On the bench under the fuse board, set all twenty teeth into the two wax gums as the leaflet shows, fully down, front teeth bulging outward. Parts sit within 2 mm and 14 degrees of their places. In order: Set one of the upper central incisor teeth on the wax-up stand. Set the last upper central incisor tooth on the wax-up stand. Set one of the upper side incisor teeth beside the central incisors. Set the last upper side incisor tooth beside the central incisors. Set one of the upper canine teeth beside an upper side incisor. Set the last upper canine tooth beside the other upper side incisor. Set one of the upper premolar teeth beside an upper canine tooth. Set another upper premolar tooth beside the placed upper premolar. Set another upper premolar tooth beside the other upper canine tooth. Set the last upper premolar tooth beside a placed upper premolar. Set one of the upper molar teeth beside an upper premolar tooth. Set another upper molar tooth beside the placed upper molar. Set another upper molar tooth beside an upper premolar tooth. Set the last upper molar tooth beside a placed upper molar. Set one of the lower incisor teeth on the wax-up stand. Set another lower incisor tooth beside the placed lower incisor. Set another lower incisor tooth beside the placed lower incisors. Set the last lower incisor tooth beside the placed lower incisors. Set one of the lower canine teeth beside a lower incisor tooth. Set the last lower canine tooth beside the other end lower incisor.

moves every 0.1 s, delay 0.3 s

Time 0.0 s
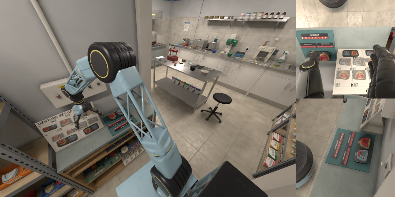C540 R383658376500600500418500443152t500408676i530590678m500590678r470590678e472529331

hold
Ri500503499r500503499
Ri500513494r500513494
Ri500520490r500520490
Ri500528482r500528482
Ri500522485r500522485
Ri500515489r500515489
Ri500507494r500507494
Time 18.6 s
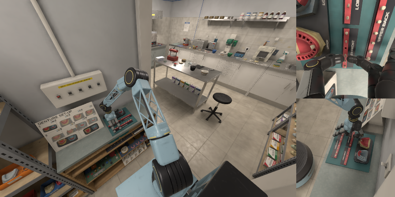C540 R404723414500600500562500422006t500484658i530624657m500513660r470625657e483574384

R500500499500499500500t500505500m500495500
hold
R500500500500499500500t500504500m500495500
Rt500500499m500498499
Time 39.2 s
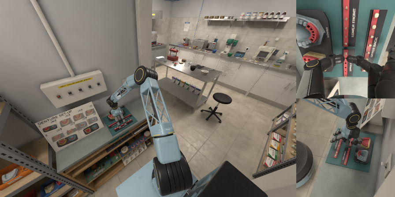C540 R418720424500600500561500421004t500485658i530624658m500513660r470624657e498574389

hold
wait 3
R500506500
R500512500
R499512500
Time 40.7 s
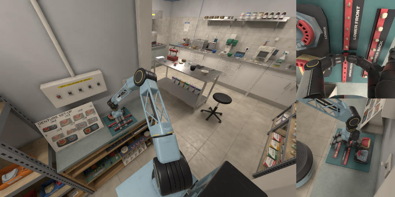C540 R418725424500600500562500422000t500487658i530625657m500511660r470624657e496577391

Rt500506496m500489493r500493506
Ri500492506m500490494r500492506
Rt500507496i500492506r500492506
Ri500492506r500492506
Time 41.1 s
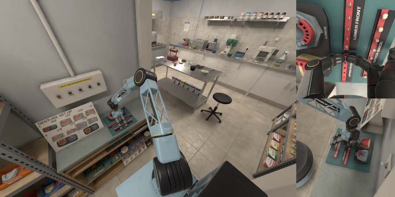C540 R418725424500600500563500422000t500487657i530621660m500510659r470621660e496577391

Ri500492505r500492505
R500499500i500492505r500492505
R500497500i500492505m500490495r500492505
R500493500i500492505r500492505e499494497
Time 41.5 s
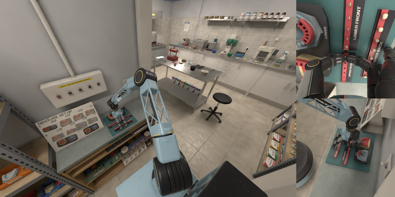C540 R418725424500600500563500422000t500487657i530612667m500510659r470612667e496577391

R500489500i500492505r500492505e500491495
R499486500500498500500i500492504r500493504
R497482502500490500500
R493480505500481500500
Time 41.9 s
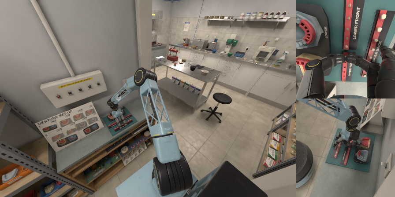C540 R418723424500600500563500422000t500488657i530604672m500509659r470604672e496575390

R485481510500474500500i500496502r500498501
R478484516500470500500
R475490521500468500500
R475496522500468500500
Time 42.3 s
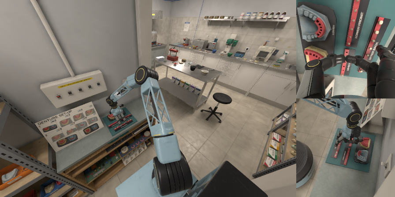C540 R416714426500600500577500436000t500488657i530597675m500509659r470599675e499574390

R480500518500471500500
R486502514500476500500
R492502509500483501500
R496502505500490501500
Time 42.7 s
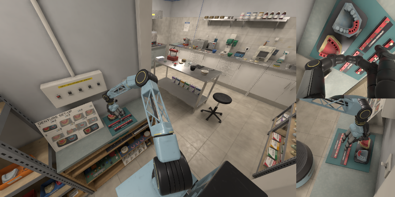C540 R405711434500600500598500479000t500488657i530594677m500509659r470598675e497585394

R498501502
R499500501501499500500
R500500500
hold
